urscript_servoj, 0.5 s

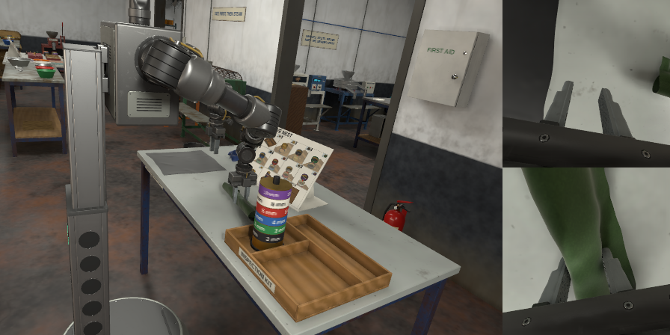R joints 67 -5 -110 66 -64 -14 75, 466 3 24, 0 0 -100, 100 -6 0, 39. L joints 87 42 -118 107 -61 -10 -23, 459 308 142, 0 0 -100, 6 -100 0, 35. Torso joints 885. Base. Camera -175 -1183 654, 47 82 -34, 88 -45 12
servoj([1.1651, -0.0828, -1.9166, 1.1433, -1.1242, -0.2444, 1.3035]) # right
rq_move(165) # right
servoj([1.5251, 0.7289, -2.0658, 1.8710, -1.0722, -0.1821, -0.4090]) # left
rq_move(175) # left
set_torso([0.885])
set_base([0.000, 0.000, 0.0000])

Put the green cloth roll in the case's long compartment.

servoj([1.2203, -0.0793, -1.8977, 1.0882, -1.1483, -0.1754, 1.2257]) # right
rq_move(176) # right
set_base([0.000, 0.000, -0.0004])
